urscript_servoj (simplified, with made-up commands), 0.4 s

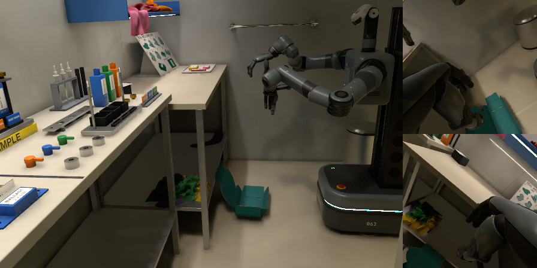R joints 68 47 -46 118 42 -90 66, 600 -34 842, 22 5 -97, 97 11 22, 52, tips 17 13 124, 27 80 125, 6 81 125, -16 81 121. L joints 45 60 -34 113 103 -72 -37, 519 102 686, 1 -10 -100, -1 100 -10, 57, tips 17 -10 123, 27 -83 125, 6 -84 125, -16 -84 121. Torso joints 335. Base. Camera 573 1885 1187, 17 -93 -33, -99 -16 -5
right: servoj([1.1807, 0.8204, -0.8106, 2.0593, 0.7370, -1.5747, 1.1474])
right: rq_move(118)
right: set_thumb([0.017, 0.013, 0.124])
right: set_index([0.027, 0.080, 0.125])
right: set_middle([0.006, 0.081, 0.125])
right: set_ring([-0.016, 0.081, 0.121])
left: servoj([0.7859, 1.0508, -0.5949, 1.9731, 1.7962, -1.2489, -0.6541])
left: rq_move(103)
left: set_thumb([0.017, -0.010, 0.123])
left: set_index([0.027, -0.083, 0.125])
left: set_middle([0.006, -0.084, 0.125])
left: set_ring([-0.016, -0.084, 0.121])
set_torso([0.335])
set_base([0.000, 0.000, 0.0000])

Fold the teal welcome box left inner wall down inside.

right: servoj([1.1854, 0.8157, -0.8006, 2.0575, 0.7423, -1.5856, 1.1422])
right: rq_move(120)
right: set_thumb([0.017, 0.012, 0.123])
right: set_index([0.026, 0.080, 0.125])
left: servoj([0.7926, 1.0529, -0.5909, 1.9731, 1.8023, -1.2543, -0.6499])
set_torso([0.296])
set_base([0.000, 0.000, 0.0004])
